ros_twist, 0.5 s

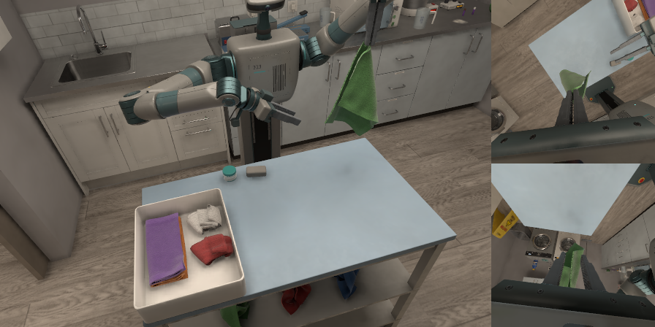R 519 -44 1163, -3 82 -57, -100 -3 2, 38. L 535 187 1391, 0 0 -100, -40 -92 0, 4. Base. Camera 1363 -393 1761, -74 15 -66, 26 96 -7

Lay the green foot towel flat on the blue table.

right_twist: {linear: {x: -0.018, y: 0.058, z: -0.011}, angular: {x: 0.10, y: 0.04, z: 0.12}}
right_gripper: {position: 0.038}
left_twist: {linear: {x: 0.000, y: -0.001, z: 0.001}, angular: {x: 0.00, y: 0.00, z: -0.40}}
left_gripper: {position: 0.006}
cmd_vel: {linear: {x: 0.000, y: 0.000}, angular: {z: 0.000}}
